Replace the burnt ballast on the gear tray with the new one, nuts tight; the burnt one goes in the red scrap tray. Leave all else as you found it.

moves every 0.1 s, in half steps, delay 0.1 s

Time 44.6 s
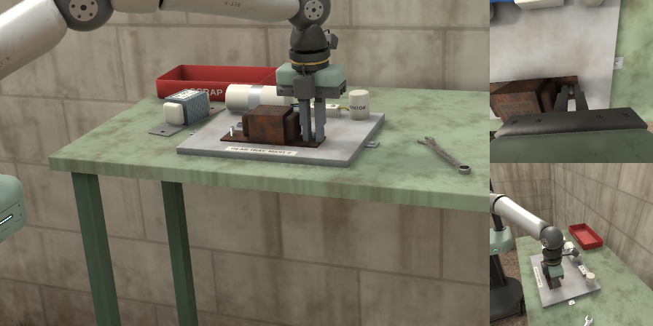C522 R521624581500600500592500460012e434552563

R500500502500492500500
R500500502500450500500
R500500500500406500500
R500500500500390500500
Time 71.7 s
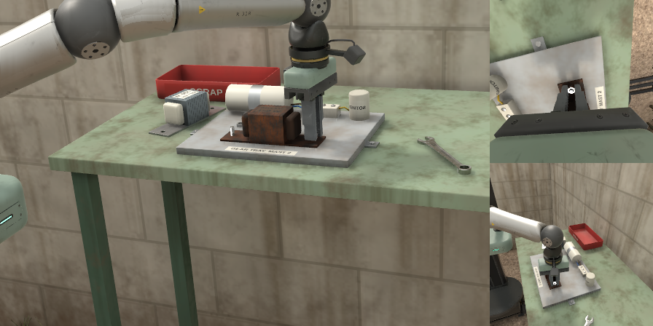C522 R521623581500600499458499409012e438560548

R500500500502412500500
R500500500500458500500
hold
hold
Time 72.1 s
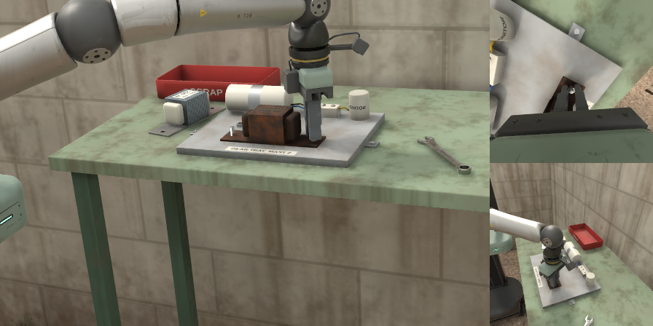C522 R521623581500600500519500402012e438561546

R500500500500502500510
R500500500500500500508
Re500504494
hold
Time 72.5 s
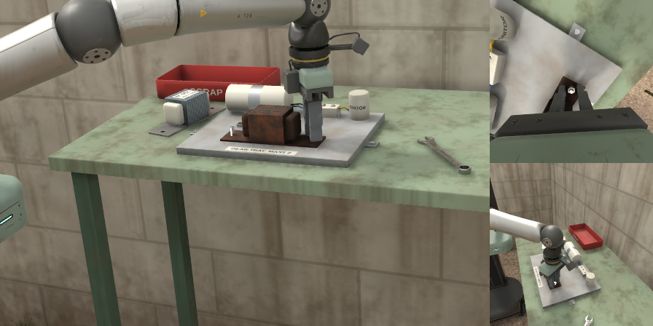C522 R521623581500600500519500402021e438561546

R500500500500510500500
R500500500500550500500
R500500500500590500500
R500500500500608500500
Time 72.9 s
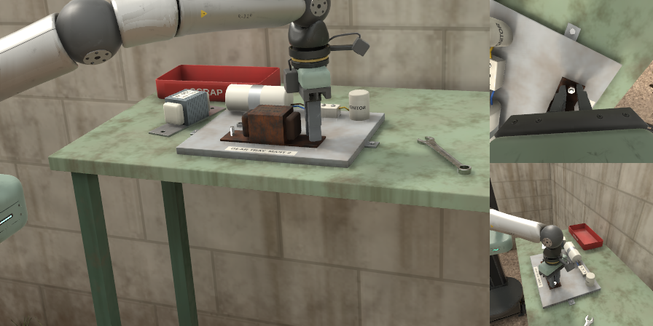C522 R521623581500600500502500400020e438561546

R500500502500612500500
R500498500500614500500
R498498500500614500500e498494506
R498500500500612500500
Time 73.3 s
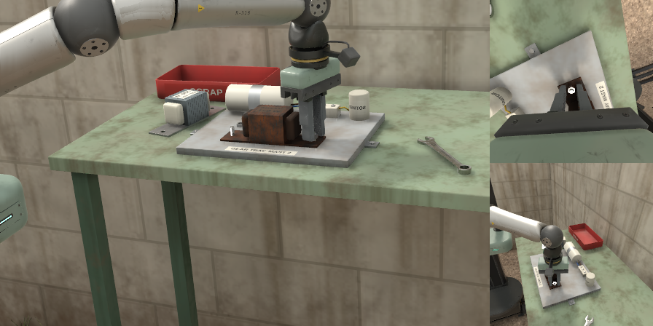C522 R521623581500600500426500433020e437558548

R500500500500612500500
R500498502500612500500
R500500500500612500500
R500502500500612500500
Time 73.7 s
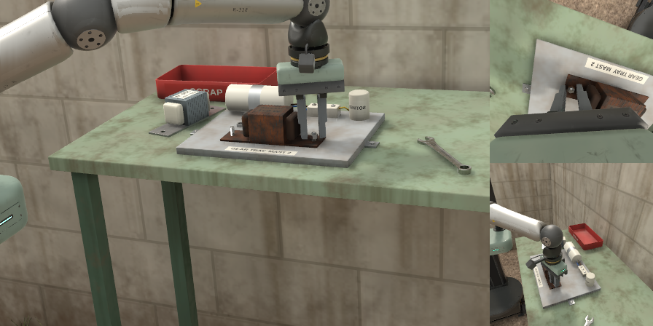C522 R521622582500600500401500514020e436556551

R500500500500614500500
R500500500500614500500
R500500500500612500500e500496508
R500500500500612500500
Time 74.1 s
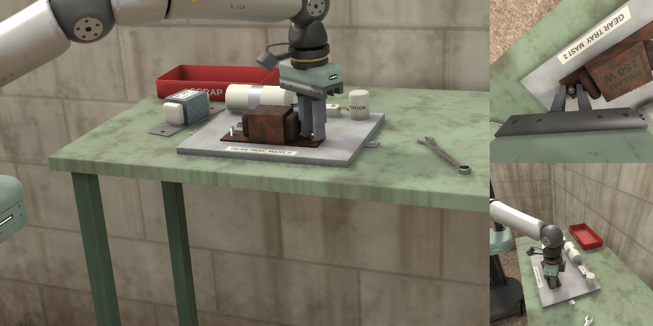C522 R521623582500600500447500585020e435554554

R500500500502612500500
R500500502502612500500
R500500498500612500500
R500500498500614500500
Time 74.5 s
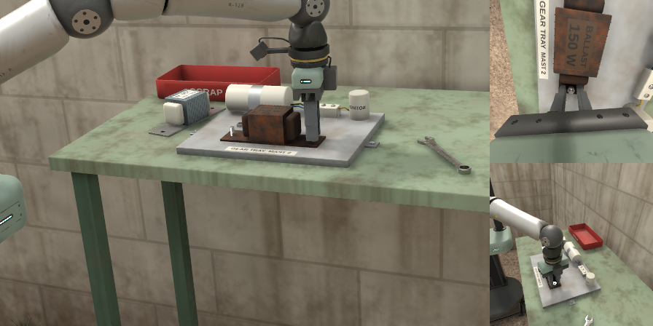C522 R521623582500600500530500595020e435553556

R500500500500614500500
R500500500500612500500
R500500502500612500500
R500500500500612500500
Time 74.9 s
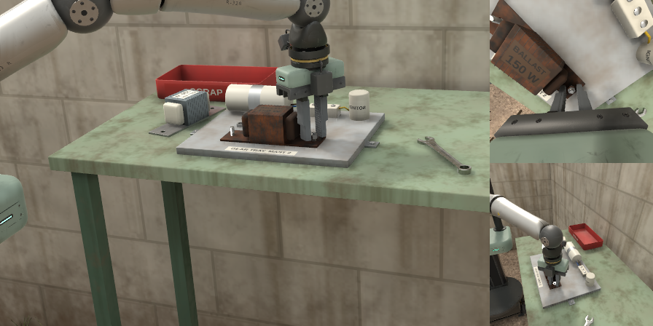C522 R521623581500600500593500538020e434552560

R500500500500604500480e500500508
R500498500500564500500
R500500500500522500500
hold
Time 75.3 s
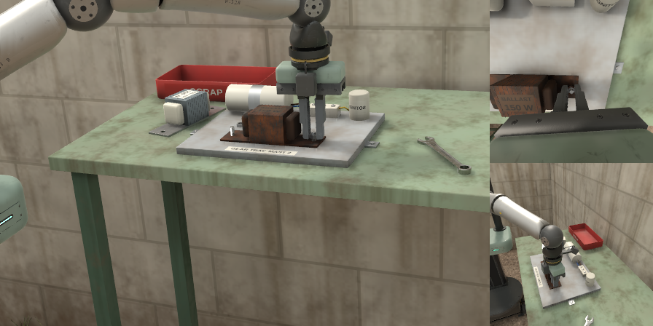C522 R521623581500600500595500468013e434552562

R500500500500492500500
R500500500500450500500
R500500500500408500500
R500500500500392500500
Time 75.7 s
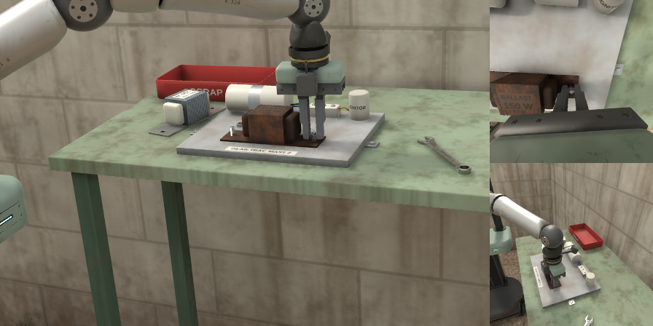C522 R521623581500600500599500483012e434552562

R500500500500388500500
R500498500500386500500
R500498500500388500500
R500500500500388500500
